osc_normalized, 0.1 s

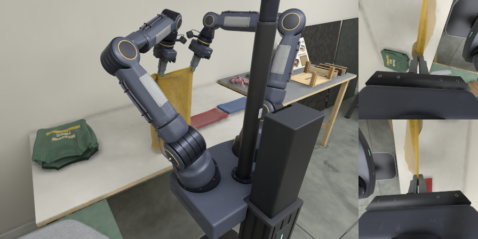R 426 -89 1257, 22 32 -92, 97 1 23, 4. L 425 82 1269, 23 14 -96, -97 -1 -23, 5. Base. Camera -436 527 1589, 74 -46 -50, -54 -84 -3

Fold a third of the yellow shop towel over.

[-0.040, -0.003, -0.006, 0.000, 0.010, 0.001, 0.90, -0.044, -0.007, -0.013, 0.029, 0.008, -0.005, 0.93, 0.000, 0.000, 0.000]
